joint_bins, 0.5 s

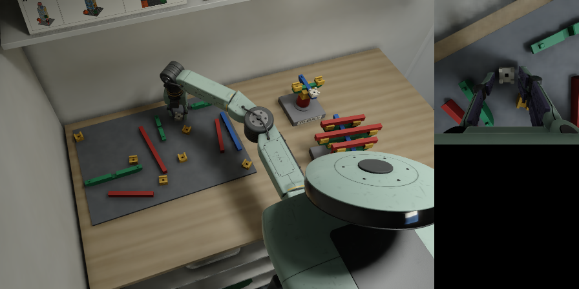R joints 5 98 -97 45 -85 88 63, 911 197 47, 11 -4 -99, -40 -92 0, 46. Torso joints 612. Base. Camera -95 398 1250, 54 -20 -81, -33 -94 1

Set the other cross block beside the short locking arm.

129 125 127 131 127 124 130 99 128 128 128 128
